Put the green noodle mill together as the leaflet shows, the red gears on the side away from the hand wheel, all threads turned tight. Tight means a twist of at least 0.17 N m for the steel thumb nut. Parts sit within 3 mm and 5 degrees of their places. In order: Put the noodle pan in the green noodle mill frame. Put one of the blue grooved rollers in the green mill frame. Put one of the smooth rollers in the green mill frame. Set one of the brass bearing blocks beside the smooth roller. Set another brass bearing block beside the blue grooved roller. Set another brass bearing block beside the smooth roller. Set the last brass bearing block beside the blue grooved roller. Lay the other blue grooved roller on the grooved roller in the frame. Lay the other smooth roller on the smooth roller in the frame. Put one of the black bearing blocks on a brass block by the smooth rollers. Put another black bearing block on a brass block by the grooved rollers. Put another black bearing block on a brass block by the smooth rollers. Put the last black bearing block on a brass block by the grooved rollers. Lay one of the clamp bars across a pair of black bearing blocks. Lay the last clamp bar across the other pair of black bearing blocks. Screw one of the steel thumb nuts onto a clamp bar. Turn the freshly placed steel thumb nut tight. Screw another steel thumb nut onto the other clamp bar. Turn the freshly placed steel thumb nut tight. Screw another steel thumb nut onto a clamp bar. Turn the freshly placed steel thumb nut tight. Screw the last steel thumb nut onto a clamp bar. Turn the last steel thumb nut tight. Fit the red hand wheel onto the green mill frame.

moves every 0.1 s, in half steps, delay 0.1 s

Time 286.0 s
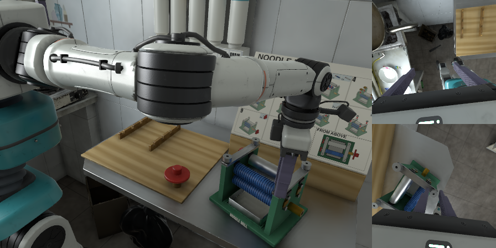C528 R559602369500600500480500402033e500522324 L370543490500600500588500452128e298497491

R500500500502394500500
R500500500500394500500
R500498500500392500500
R500500500500392500500
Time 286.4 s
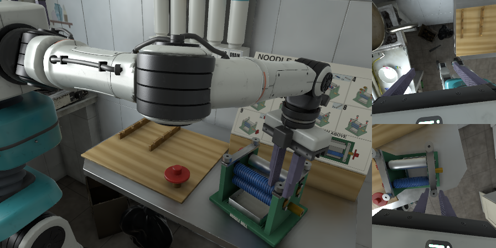C528 R559601369500600500566500425033e500522324 L370543490500600500588500452128e298498491

R500500500500394500500e502506500
R500500500500394500500
R500500500500392500500
R500500500500392500500
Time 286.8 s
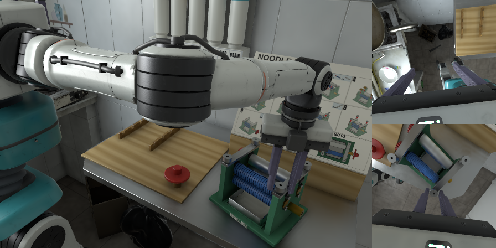C528 R559601369500600500599500488033e500523324 L370542490500600500588500452128e298497491

R500500500500394500500
R500500500500394500500e502508500
R500500500500398500480
R500500500500434500500
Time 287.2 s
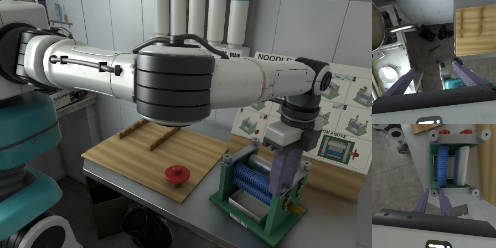C528 R559601369500600500576500565033e500523324 L370543490500600500588500452128e298498491

R500500500500476500500
hold
hold
hold
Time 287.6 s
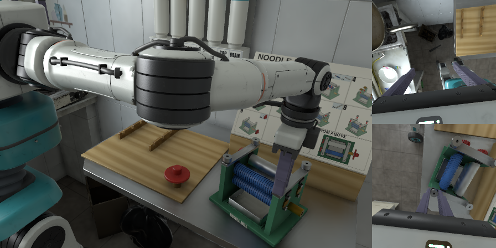C528 R559601369501600500554500584024e500523324 L370543490500600500588500452128e298498491

R500500500500506500500
R500500500500542502500
R500500500500584502500
R500500500500602500500
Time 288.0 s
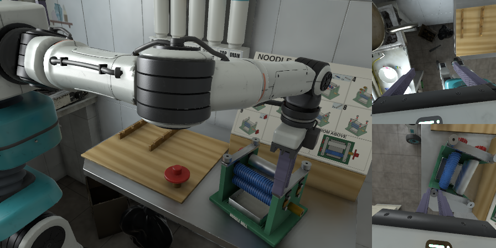C528 R559601369500600500565500576024e500523324 L370543490500600500588500452128e298498491

R500500500500606500500
R500500500500608500500e502504500
R500500500498608500500
R500500500500606500500
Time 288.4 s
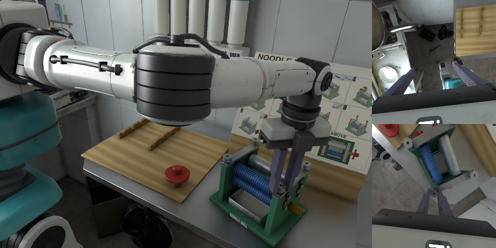C528 R559601369500600500600500495024e500523324 L370543490500600500588500452128e298497491

R500500500500606500500
R500500500500608500500
R500500500500608500500e498504498
R500500500500606500500
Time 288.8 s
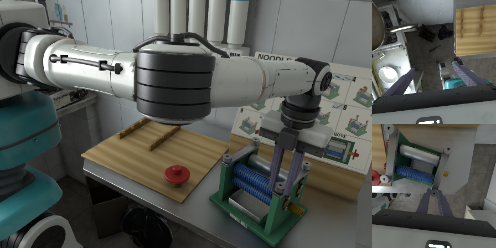C528 R559601369500600500572500430024e500522324 L370543490500600500588500452128e298497491

R500500500500606500500
R500500498500608500500
R500500498500608500500
R500500498500608500500
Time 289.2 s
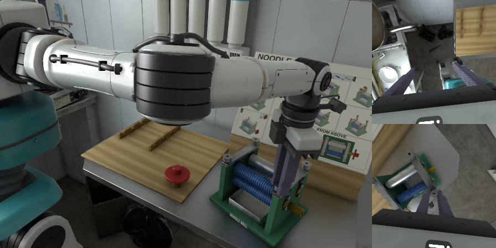C528 R559601369500600500498500400024e500522324 L370543490500600500588500452128e298497491

R500500498500608500500e502506500
R500500498500606500500
R500500498500606500500
R500500498500608500500
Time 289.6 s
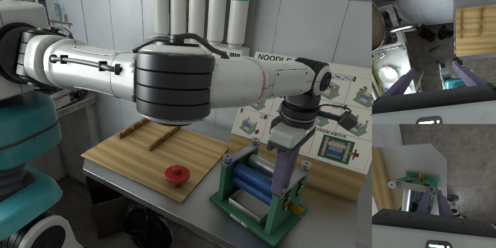C528 R559601369501600500419501442024e500522324 L370543490500600500588500452128e298497491

R500500498500608500500
R500500498500608500500
R500500498500602500500e498504498
R500500498500566500500
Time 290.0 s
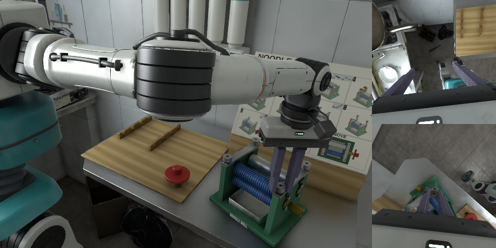C528 R559601369501600500401501511024e500521324 L370543490500600500588500452128e298497491

hold
hold
R500500498500500500500
R500500498500500502510
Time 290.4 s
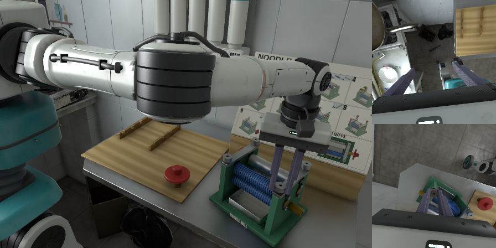C528 R559601369501600500408500539024e500522324 L370543490500600500588500452128e298497491

hold
hold
hold
R498500502500494500500
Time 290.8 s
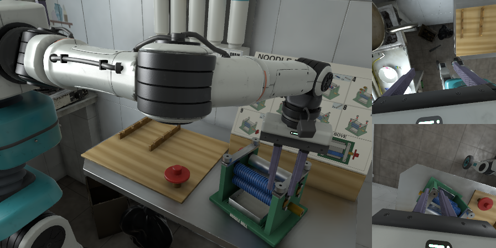C528 R559601369500600500408500539034e500522324 L370543490500600500588500452128e298497491

R500500502500458500500
R500500500500416500500
R500500500500398500500
R500500500500394500500
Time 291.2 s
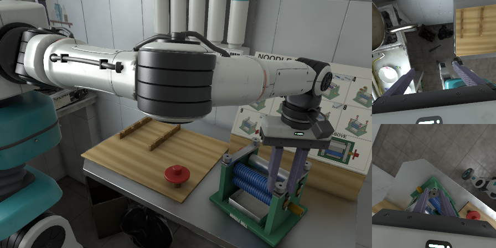C528 R559601369500600500400500497034e500522324 L370543490500600500588500452128e298497491

R500500500500392500500
R500500500502392500500e498504498
R500500500502394500500
R500500500500394500500
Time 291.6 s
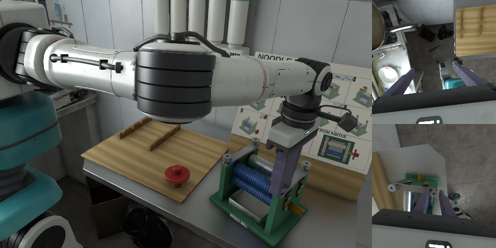C528 R559601369500600500434500425034e500522324 L370543490500600500588500452128e298498491

R500500500500392500500
R500500500500392500500
R500500500500394500500e498506498
R500500500500394500500
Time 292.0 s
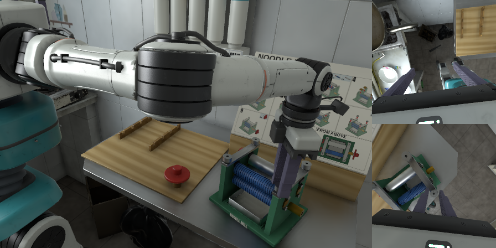C528 R559601369500600500511500401034e500522324 L370543490500600500588500452128e298498491

R500500500502392500500
R500500500502392500500
R500500500500394500500
R500500500500394500500e498504498
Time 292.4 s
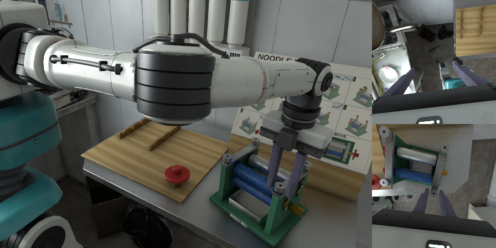C528 R559601369500600500586500449034e500522324 L370543490500600500588500452128e298498491

R500500500500392500500
R500500502500392500500
R500500502500394500500
R500500500500394500500e502506500
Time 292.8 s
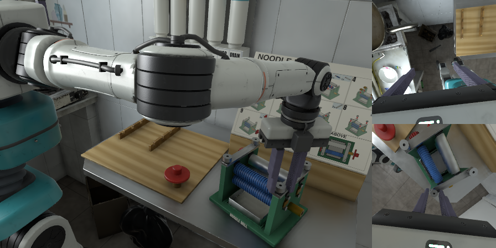C528 R559601369500600500598500519034e500523324 L370543490500600500588500452128e298497491

R500500498500394500500
R500500500500398500479
R500500500500434500500
R500500500500476500500
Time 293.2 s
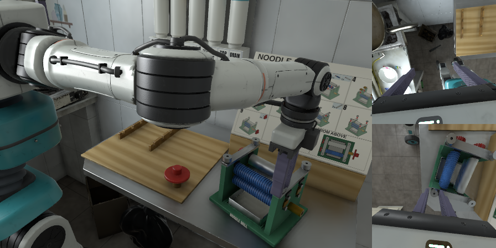C528 R559601369501600500556500583025e500523324 L370543490500600500588500452128e298497491

hold
R500500498500506502500
R500500498500542502500
R500500498500584500500
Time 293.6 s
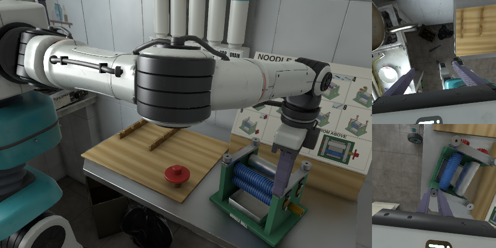C528 R559601369500600500559500581022e500523324 L370543490500600500588500452128e298497491

R500500498500604500500e502506500
R500500498500608500500
R500500498498608500500
R500500498498606500500
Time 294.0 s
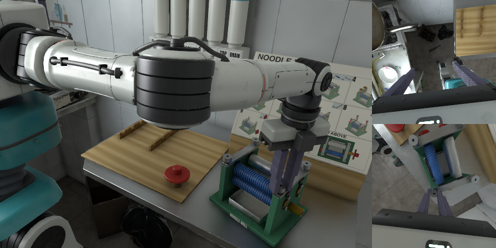C528 R559601369500600500599500516022e500523324 L370543490500600500588500452128e298498491

R500500498500606500500
R500500498500608500500
R500500498500608500500
R500500498500608500500e502504500
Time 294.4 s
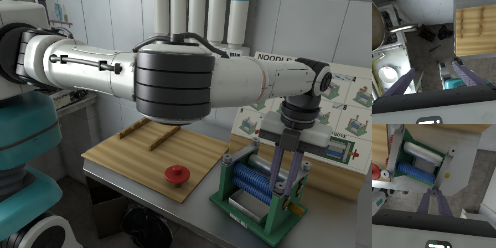C528 R559602369500600500579500438022e500522324 L370543490500600500588500452128e298498491

R500500498500608502500
R500500498500606502500
R500500498500606500500
R500500498500608500500
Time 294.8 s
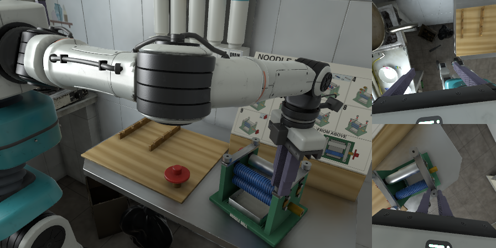C528 R559602369500600500508500400022e500522324 L370543490500600500588500452128e298497491

R500500498500608500500e498504498
R500500498500606500500
R500500498500606500500
R500500498500608502500
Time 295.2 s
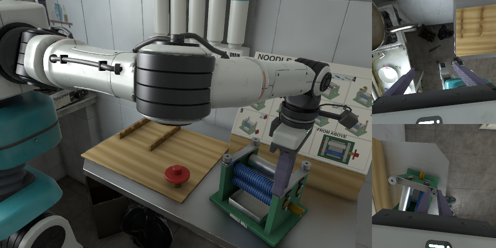C528 R559602369501600500432501426022e500522324 L370543490500600500588500452128e298498491

R500500498500608502500
R500500498500608500500
R500500498498608500500e500502500
R500500498498602502500
